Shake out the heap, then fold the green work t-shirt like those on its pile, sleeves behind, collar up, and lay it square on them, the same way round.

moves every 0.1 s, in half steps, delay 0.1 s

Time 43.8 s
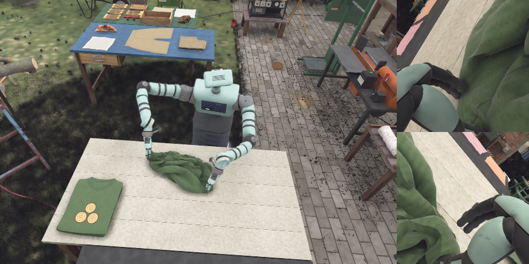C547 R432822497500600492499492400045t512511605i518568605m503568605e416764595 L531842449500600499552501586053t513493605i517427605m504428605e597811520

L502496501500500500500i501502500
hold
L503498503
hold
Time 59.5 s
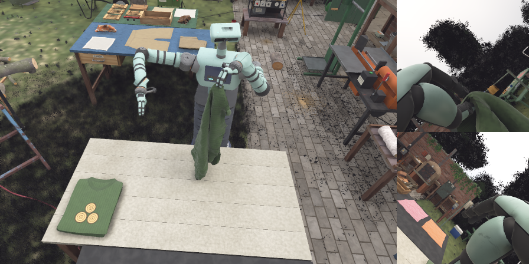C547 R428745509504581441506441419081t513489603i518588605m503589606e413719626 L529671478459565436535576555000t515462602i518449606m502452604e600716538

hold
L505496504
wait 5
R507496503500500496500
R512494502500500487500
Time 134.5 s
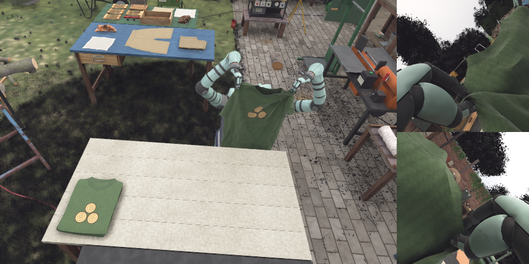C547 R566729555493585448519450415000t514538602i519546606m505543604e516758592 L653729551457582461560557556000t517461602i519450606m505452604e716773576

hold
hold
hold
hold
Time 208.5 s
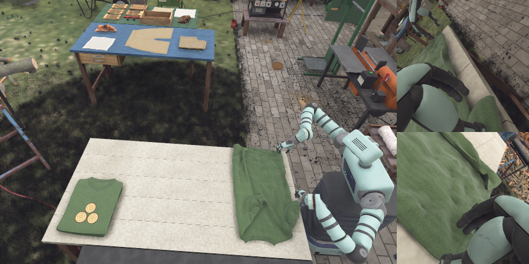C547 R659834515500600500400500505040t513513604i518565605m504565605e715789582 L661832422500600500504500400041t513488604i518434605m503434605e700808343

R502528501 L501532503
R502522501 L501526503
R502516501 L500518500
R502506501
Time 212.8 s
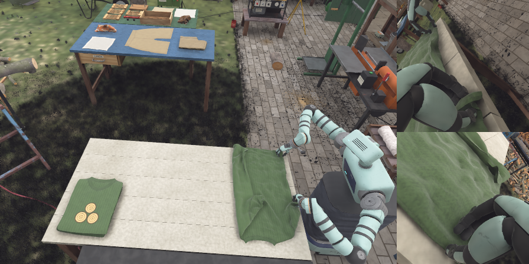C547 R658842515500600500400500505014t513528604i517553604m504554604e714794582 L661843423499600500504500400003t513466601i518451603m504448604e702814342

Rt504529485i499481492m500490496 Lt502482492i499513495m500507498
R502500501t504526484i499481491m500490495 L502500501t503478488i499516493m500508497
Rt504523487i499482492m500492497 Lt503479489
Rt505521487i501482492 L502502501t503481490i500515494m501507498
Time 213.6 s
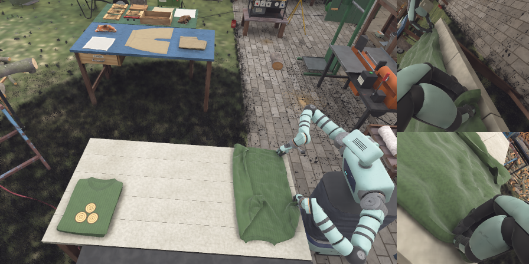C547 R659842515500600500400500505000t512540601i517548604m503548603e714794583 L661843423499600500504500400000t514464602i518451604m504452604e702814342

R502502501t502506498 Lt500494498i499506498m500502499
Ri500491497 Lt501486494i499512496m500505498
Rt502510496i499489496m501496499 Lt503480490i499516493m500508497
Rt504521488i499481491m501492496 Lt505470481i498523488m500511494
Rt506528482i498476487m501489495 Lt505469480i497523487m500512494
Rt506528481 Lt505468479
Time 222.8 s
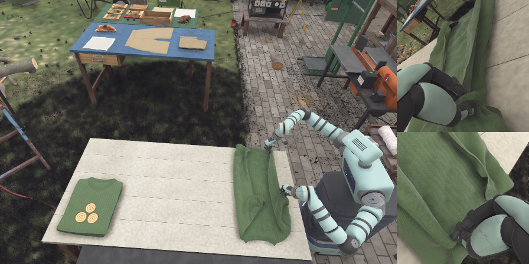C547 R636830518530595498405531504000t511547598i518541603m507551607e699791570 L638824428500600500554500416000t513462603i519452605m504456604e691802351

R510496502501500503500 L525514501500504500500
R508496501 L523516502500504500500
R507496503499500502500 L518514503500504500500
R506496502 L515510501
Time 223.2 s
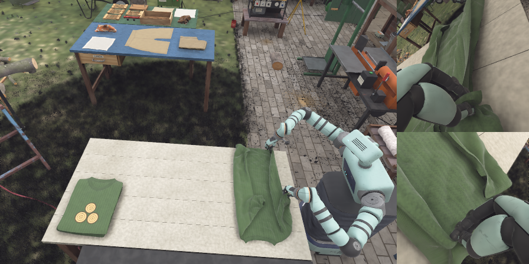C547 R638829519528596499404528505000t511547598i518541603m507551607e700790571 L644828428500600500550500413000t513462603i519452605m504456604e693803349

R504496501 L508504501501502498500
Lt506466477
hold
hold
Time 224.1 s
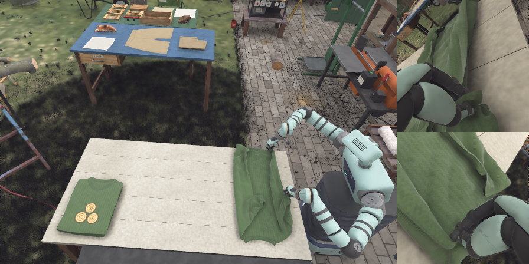C547 R640830519525597499403525505000t511547598i518541603m507551607e703790573 L647830428500600500548500412000t513462603i519452606m504456605e695804348

R536504496500500511500 L529506498500510500500
R537506497500500513500 L529508498500512500500
R539508500500500513500 L530510499500512500500
R537510499501500513500 L530510499500512500500
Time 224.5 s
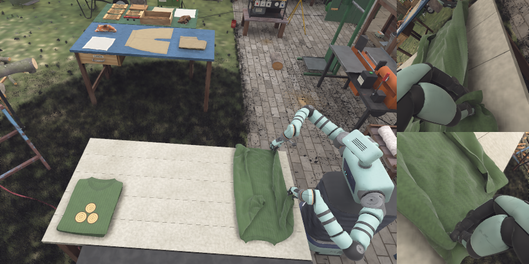C547 R647831518517599499402517505000t511547598i518541603m507551607e708790577 L652831428500600500541500409000t513462603i519452606m504456605e697805345

R536512496501500513500 L527512497500512500500
R534514496500500513500 L524514498498512499500
R530518499500500511500 L522514498498510499500
R526516499501500509500 L520512497500510500500
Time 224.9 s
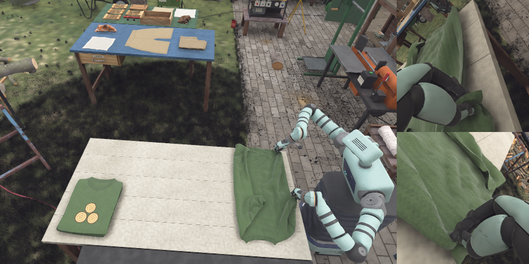C547 R654834517506600500400506505000t511547598i518541603m508551607e713791581 L658835428500600500533500405000t513462603i519452606m504456605e700806343

R522512498499500508500 L516510497500508500500
R516510497500500506500 L511508498500506500500
R509504499
hold
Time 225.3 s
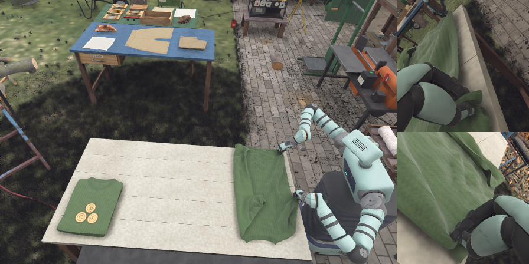C547 R658838517500600500400500505000t511547598i518541603m508551607e716792583 L661838427500600500527500404000t513462603i519452606m504456605e701808342

R502498501
hold
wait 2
R500492500 L498492499
R497488501501500498500 L496486500500498500500
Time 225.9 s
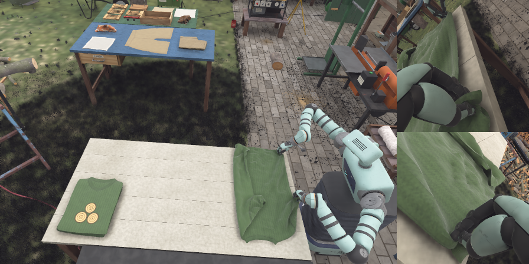C547 R659838517500600500400500505000t511547598i518541603m508551607e716792583 L661838427500600500526500404000t513462603i519452606m504456605e701808342

R496486500500498494500 L493480502500496500500
R494484500500498494500 L491476501500496500500
R490484498500500494500 L487476501500496500500
R487482500501500492500 L484474503500494500500
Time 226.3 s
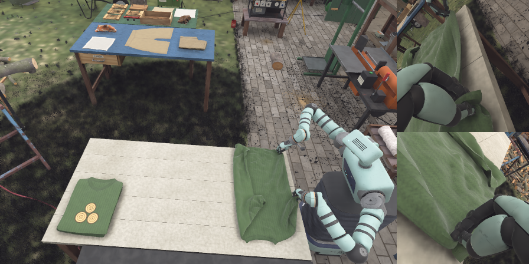C547 R657836517503600500400503504000t511547598i518541603m508551607e715791583 L659835427500600500529500404000t513462603i519452606m504456605e700806343

R487482501499500491500 L480474501500494500500
R485484501499500491500 L478476500500494500500
R483484500501500492500 L476476502502492501500
R479484499501500492500 L471478502501492503500
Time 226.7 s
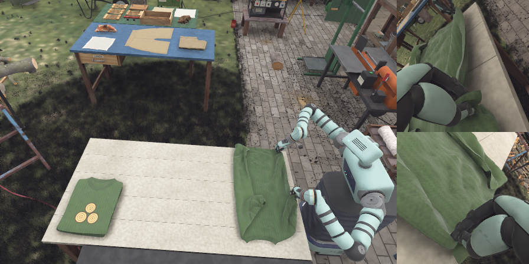C547 R654833517510599500401510504000t511547598i518541603m508551607e712790581 L655830427500600500533499406000t513462603i519452606m504456605e698804345

R477484500499500491500 L468478501499492502500
R474486501499500491500 L463480501500490500500
R471486502499500491500 L460480504500490500500
R470488499499500491500 L459484502499490502500
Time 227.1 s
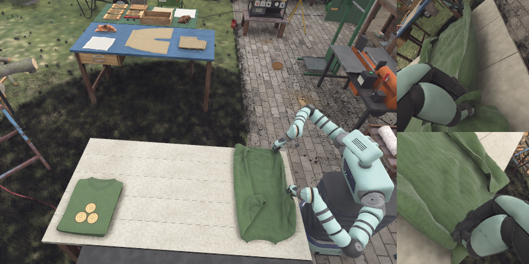C547 R649831517517599500401517504000t510547598i518541603m508551607e708789577 L648826428500600500538500408000t513462603i519452606m504456605e694803348

R472492500499500491500i499489493 L459488502499488502500
R471496502500500489500 L459492502500488500500
R470498501502500490500 L459500502500488500500
R470502501501500492500 L459504502501486503500
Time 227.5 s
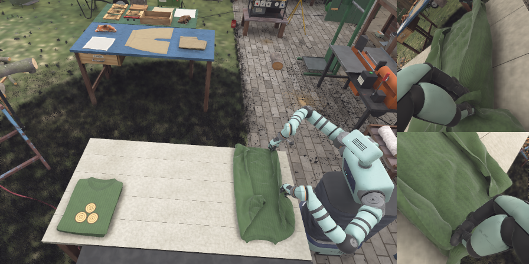C547 R643829517524597499403524504000t511547598i517534599m509552607e703790573 L639824428500600500546500411000t513462603i519452606m504456605e690802353

R471504502499500491500 L461508502501486503500
R474506501500500489500 L463510503499486502500
R474508501500500489500t507521485 L465510502499486502500
R476508502499500491500 L467512502499488502500
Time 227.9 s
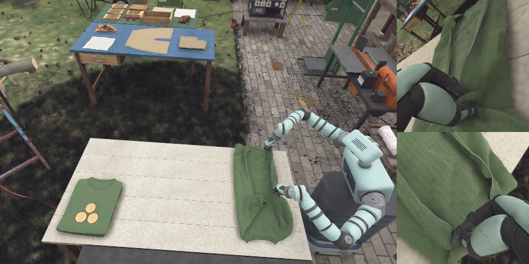C547 R635831518533594499406533504000t511547598i517534599m509552607e697791568 L628826429500600500556500417000t513462603i519452605m504456605e687803357

R478508500501500492500 L470514501499488502500
R481510499501500492500 L474514501500490500500
R485512501500500494500 L478516500502490501500
R487514501498500493500 L480516501501492503500
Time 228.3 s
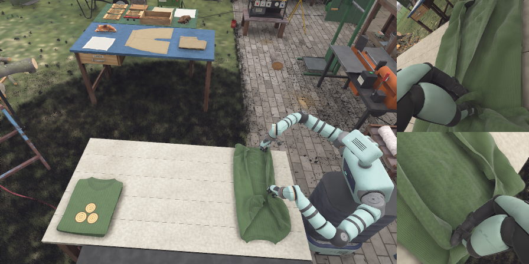C547 R630833518541591499409541504000t511548598i517534599m509552607e693793563 L621829429500600500563499422000t513462603i519452605m504456605e684805361

R489512502500500494500 L485516501499492502500
R491510501500500494500 L487514500
R492510499500500496500 L491510501500494500500
R493508502 L493508502
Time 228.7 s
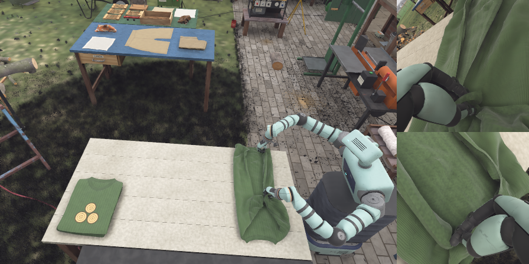C547 R627837518546589498411546504000t511548598i517534599m509552607e690794559 L616834429500600500567500425000t513462603i519452605m504456605e683807362

R499502502501500498500
L501498498
hold
hold
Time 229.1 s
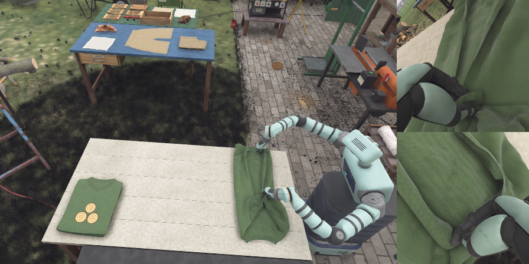C547 R626838518547588498412547504000t511548598i517534599m509552607e689795558 L615835429500600500568500427000t513462603i519452605m504456605e683808363

hold
L502498501
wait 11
R502496501499500502500t506518488i499491495m496483491 Lt505469480i497526486m500511494
Rt504505497i500501500m495489494 L503496499500498500500t502483491i497516493m500505497
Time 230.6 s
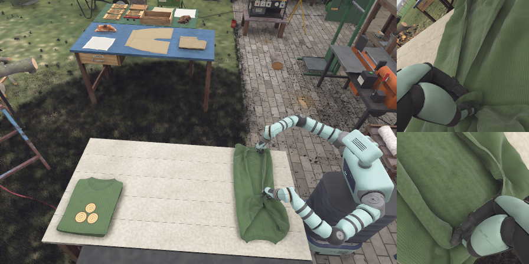C547 R626838518547588498412547504000t511548598i517534599m509552607e689795558 L615835429500600500568500427000t513462603i519452605m504456605e683808363

R502496501t502488505i501511505m495496498 Lt500503500i498502499m499496500
Rt502482506i501514505m495497498 Lt500507502i500500499
R503494499t504476507i501518505m498500498 Lt500513502i503495500m500490501
R503494499499502502500t504477506i500514504m499498498 Lt500510502i502498500m500494501
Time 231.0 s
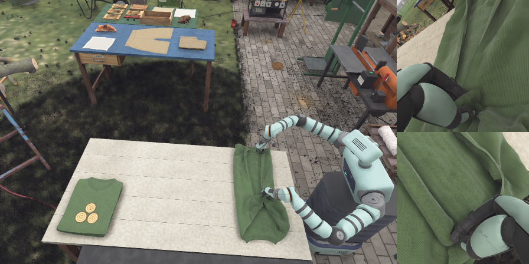C547 R626838518547589498412547504000t510542600i518541603m504551606e689795558 L615835429500600500569500427002t513466604i517452605m503453604e683808363

Rt504481504i500512502m499504499 Lt500511500i501493500m500490500
Rt500496500i500503500m500502500 Lt500502500i500499500m500496500
R502496501t499498499i500503499m500505500 Lt500505500i499494500m500494500
R502494501501500503500t499503499i500500499m501502500 Lt500501500i499497500m500499500
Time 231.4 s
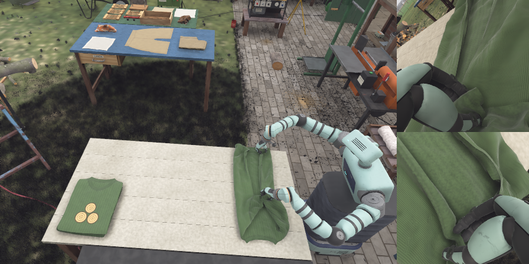C547 R626837518546589497411546504020t513522605i518555606m503553605e690795558 L615835429500600500569500427018t513476605i518446605m503444605e683808363

R503494499t499498500i500504500m500505500 Lt500506500i499493500m500496500
R503494499i500503500m500503500 L502494501t500502500i500498500m500499500
R496490500499500502500t500497500i500504500m500504500 L502488501t500505500i500495500m500496500
R491486501499500504500i500502500 L502482501t500502500i500499500m500498500
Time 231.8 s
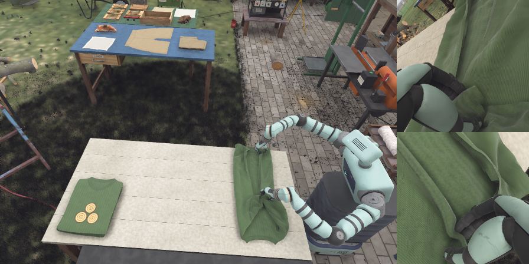C547 R625837518545589498411545505023t513521605i518557605m503557605e690795558 L615835429500600500569500427026t513480605i517441605m503441605e683808363

R489484500500500504500t500498500i500502500m500502500 L502478501t500504500i500496500m500496500
R489484500500500504500t500498500m500502500 L502478501t500502500i500499500m500498500
R489484500500500506500 L500480500t500503500i500497500m500497500
R491484501i500501500 L500480500
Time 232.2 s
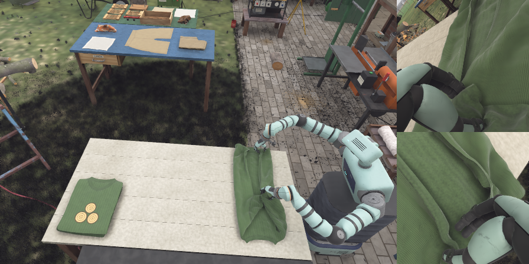C547 R622834518542591498409542504028t512519605i518560605m503560605e689794557 L615831429500600500569500427032t512483605i518438605m503438605e682806364

R496490500
R500494500
L503496499
hold
hold
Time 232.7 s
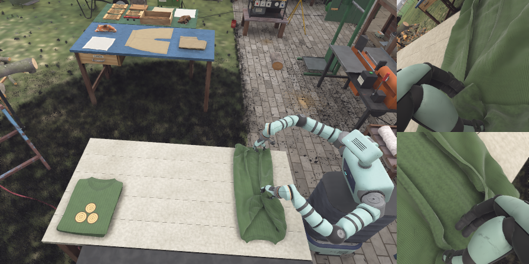C547 R621833519541591498409541504030t512518605i518561605m503561605e688793556 L615829429500600500569500427035t512484605i518436605m503437605e682805364

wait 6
R503488499500500504500t500499500i500501500m500501500 L503486499500498500500t500501500m500499500
R502476501501498509500t500497500i500502500m500502500 L503476497t500502500i500499500
R502466501501498513500 L506468496500496500500
R502462501501498515500i500502500m500502500 L507462494499494502500t500502500i500498500m500498500
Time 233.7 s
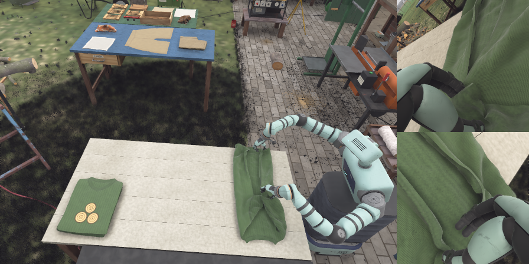C547 R620831518538593498408538504031t512518605i518562605m503561605e689793557 L615827429500600500569500428036t512485605i518436605m503436605e682803364

R503458499501496515500t500498500i500502500m500502500 L507458492499494502500
R504456500500496517500t500498500i500502500m500502500 L509456488500494500500t501502500i500498500m500498500
R505452498500496517500t500497500i500502500m500502500 L509458486500494500500
R504450500501496515500m500502500 L512464485501494498500t500502500i500498500m500498500
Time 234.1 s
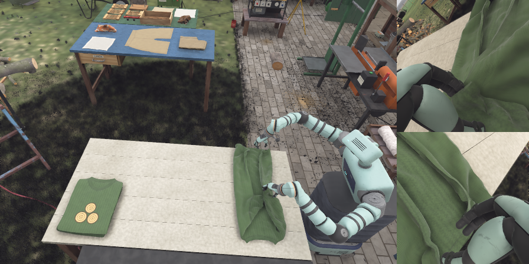C547 R620823518528596499404528502036t512515605i518564605m503564605e692790560 L616820428500600500572500431039t512486605i518435605m503434605e683799363

R510450497500494511500 L514466480499492497500
R514448497500492506500 L516468476497490497500t500502500
R519448494500492504500 L521468474497490497500i500499500m500499500
R524448494499492504500 L525470469498490495500i500499500m500498500
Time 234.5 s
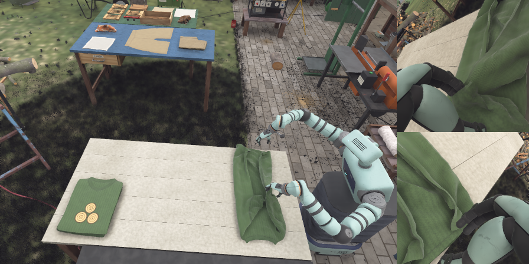C547 R621812518517598501402517498040t512513605i518565605m503566605e694786562 L618812423501600499577498436043t513488605i518433605m504432605e685794361

R531448492499490504500 L528470466496490494500t500501500
R538450491500490504500 L529472464495490496500t500501500i500499500
R542452490500492504500 L531476463497490497500i500499500
R543454488499492504500 L535476460498490495500t500501500i500498500m500499500
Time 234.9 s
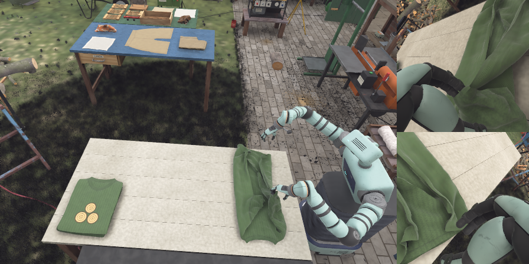C547 R627801516514599502401514491040t512513605i518565605m503566605e697781564 L624806415505600496581494442046t513490605i518432605m504431605e689789356

R545458489499492502500 L535480458498492495500t500501500i500499500
R547462488499492502500 L535484458498492495500t500502500i500499500
R549464489499494504500 L533488459497492497500t500501500
R548468491499494504500 L534488461497492497500t500501500i500499500
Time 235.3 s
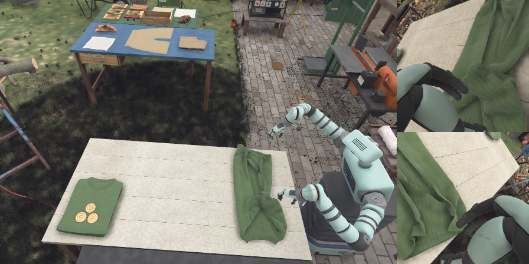C547 R636793514511599502402512485040t512513605i518565605m503566605e701776567 L630803407508600495584491447047t513490605i518431605m504430605e696786349

R544472491499494502500 L532492465498494495500
R540476491500496500500 L527494468497494497500
R533482493500496500500 L523496472499496497500
R526486493499496502500 L519496479499498497500
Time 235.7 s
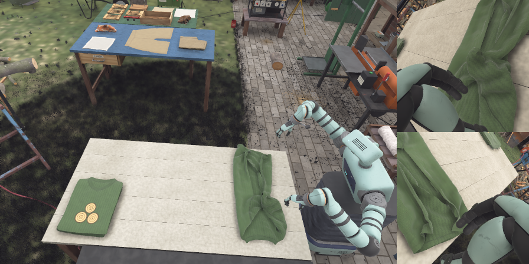C547 R646787512509600502402509481040t512513605i518565605m503566605e705773569 L638801398511599494587488453049t512491605i518430605m504430605e703784343

R516490497 L511496489
L505496498
R502498501 L502496501500498500500
hold
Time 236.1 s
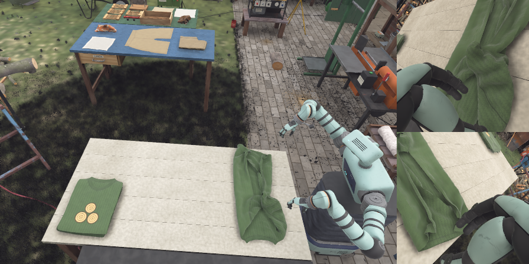C547 R650785511508600502403508479040t512513605i518565605m503566605e707772570 L640801395512599494588486454049t512491605i518430605m504430605e706784342

hold
hold
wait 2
R498502499500496500500 L502498501
R493508495500492500500
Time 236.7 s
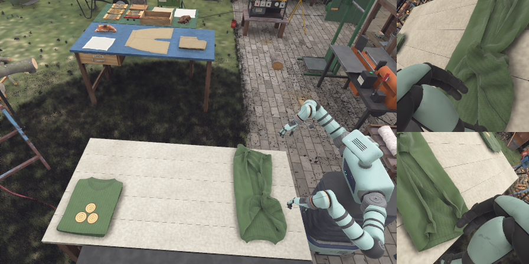C547 R650785511508600502403508479040t512513605i518565605m503566605e707772570 L640801395512599494588486454049t512491605i518430605m504430605e706783342

R488512493499488502500
R484514492499486502500
R483518489499482502500
R482522487499480502500
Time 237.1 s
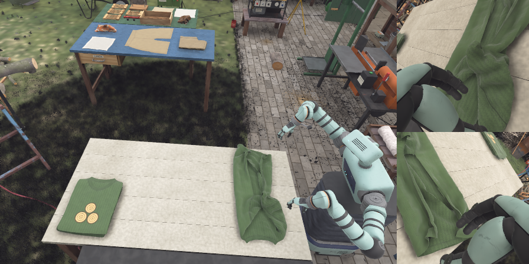C547 R646788509507600502405507471040t512513605i518565605m503566605e704775570 L640801395512599494588486454049t512491605i518430605m504430605e706784342

R479524488497480501500
R477526487497478501500
R475528486499476502500
R472528483499474502500
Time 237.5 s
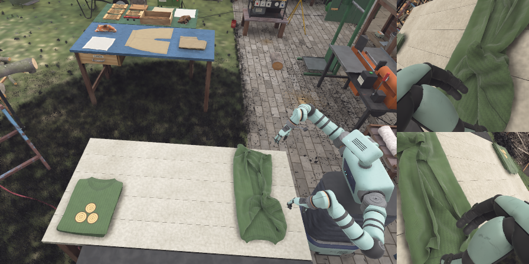C547 R642793506506600502410506458040t512513605i518565605m503566605e701781568 L640801395512599494588486454049t512491605i518430605m504430605e706783342

R472528483497474501500
R472530483497474503500
R472532483499472504500
R472532483499474502500
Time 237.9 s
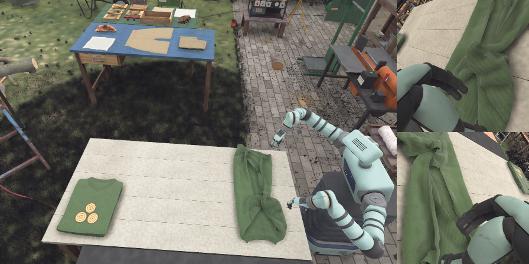C547 R634801502504600502421504439040t512513605i518565605m503566605e695788565 L640801395512599494588486454049t512491605i518430605m504430605e706783342

R473530486497474501500
R473528486497474503500
R474528484499476504500
R476526484499478502500
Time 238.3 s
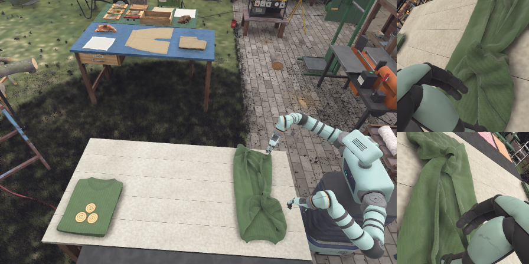C547 R628809499502600501435502424040t512513605i518565605m503566605e691795560 L640801395512599494588486454049t512491605i518430605m504430605e706783342

R479524488499478502500
R481520488499480502500
R483518489499482502500
R484516492499484502500
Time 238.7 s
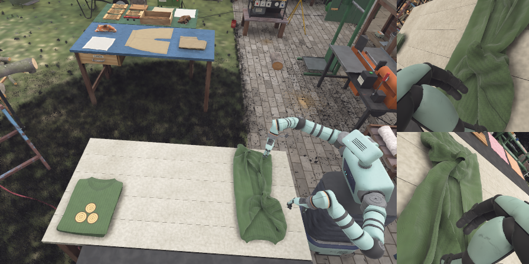C547 R622815495501600501449501414040t512513605i518565605m503566605e687799554 L640801395512599494588486454049t512491605i518430605m504430605e706783342

R488514493499488502500
R493510495499492502500
R497504497
R500498500500498500500
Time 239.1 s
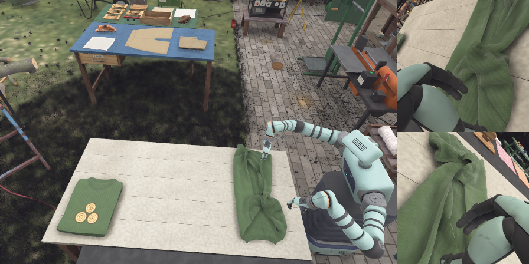C547 R619818494500600500458501409040t512513605i518565605m503566605e685801550 L640801395512599494588486454049t512491605i518430605m504430605e706783342

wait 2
R504496501
hold
R505498504 L503498503500502500500
R507498505499502502500 L502500507500506500500
